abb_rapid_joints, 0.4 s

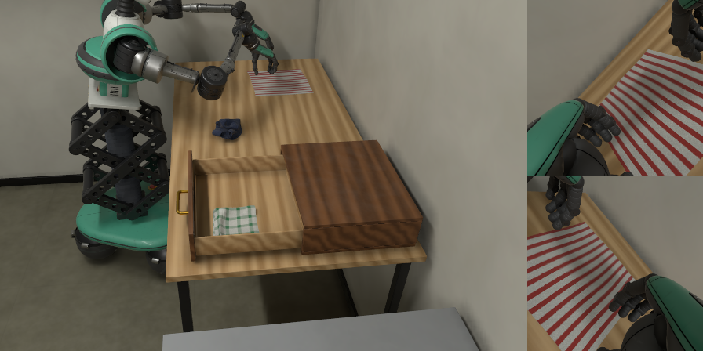R joints 79 21 -64 90 41 -83 48, 606 -1 102, 0 -1 -100, 98 19 0, 46, tips 15 16 125, 21 77 126, 4 78 125, -12 78 121, -28 80 109. L joints 88 47 -73 88 69 -62 20, 642 178 103, 0 1 -100, -93 37 1, 47, tips 14 -16 124, 21 -78 125, 4 -78 125, -13 -78 122, -28 -80 109. Torso joints 191. Base. Camera 68 -1866 967, 23 77 -59, 96 -27 2
T_ROB_R: MoveAbsJ [79.4,20.8,-63.9,90.2,40.9,-82.9,48.1], vmax, fine, tool0;
T_ROB_R: g_MoveTo 46.3;
T_ROB_R: Set_thumb [14.6,16.2,124.7];
T_ROB_R: Set_index [21.4,77.3,125.8];
T_ROB_R: Set_middle [3.7,77.8,125.3];
T_ROB_R: Set_ring [-12.2,78.4,121.4];
T_ROB_R: Set_little [-27.7,80.0,109.1];
T_ROB_L: MoveAbsJ [88.2,46.8,-73.2,88.1,69.1,-62.2,19.6], vmax, fine, tool0;
T_ROB_L: g_MoveTo 46.7;
T_ROB_L: Set_thumb [14.4,-16.2,124.3];
T_ROB_L: Set_index [20.7,-78.1,125.0];
T_ROB_L: Set_middle [4.2,-77.8,125.4];
T_ROB_L: Set_ring [-12.7,-78.4,122.0];
T_ROB_L: Set_little [-27.8,-80.3,109.3];
Set_torso [191.2];
Set_base [0.0,0.0,0.0];

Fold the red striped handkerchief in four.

T_ROB_R: MoveAbsJ [80.1,13.7,-65.1,74.2,33.4,-81.9,56.2], vmax, fine, tool0;
T_ROB_R: g_MoveTo 46.2;
T_ROB_R: Set_thumb [14.7,16.0,124.7];
T_ROB_R: Set_index [21.3,77.4,125.8];
T_ROB_R: Set_middle [3.7,77.9,125.2];
T_ROB_R: Set_ring [-12.2,78.6,121.4];
T_ROB_R: Set_little [-27.7,80.5,109.1];
T_ROB_L: MoveAbsJ [87.3,39.4,-75.0,77.7,59.0,-62.0,32.8], vmax, fine, tool0;
T_ROB_L: g_MoveTo 46.9;
T_ROB_L: Set_thumb [14.5,-16.5,124.3];
T_ROB_L: Set_index [20.6,-78.2,125.0];
T_ROB_L: Set_middle [4.2,-77.3,125.4];
T_ROB_L: Set_ring [-12.7,-78.1,122.0];
T_ROB_L: Set_little [-27.8,-79.9,109.3];
Set_base [0.0,-0.1,0.0];
